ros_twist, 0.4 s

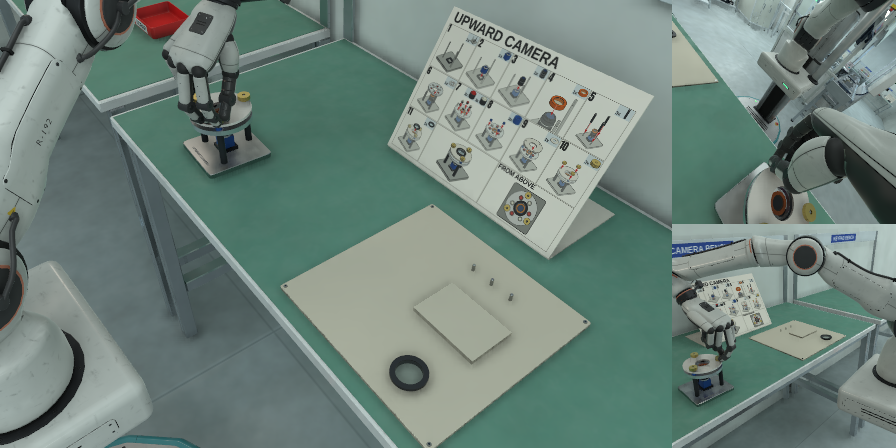R 556 305 123, 0 0 -100, -95 -30 0, 0, tips 38 64 171, 33 82 177, 7 81 177, -14 61 79, -31 59 72. Camera 101 -565 720, 48 56 -68, 76 -65 0

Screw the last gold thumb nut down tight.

twist: {linear: {x: 0.000, y: 0.005, z: 0.008}, angular: {x: 0.00, y: -0.01, z: 1.80}}
gripper: {position: 0.023}
thumb: {thumb_x: -0.004, thumb_y: -0.018, thumb_z: 0.001}
index: {index_x: 0.000, index_y: 0.019, index_z: 0.001}
middle: {middle_x: -0.001, middle_y: 0.018, middle_z: 0.001}
ring: {ring_x: 0.000, ring_y: -0.003, ring_z: 0.007}
little: {little_x: -0.002, little_y: -0.001, little_z: 0.003}
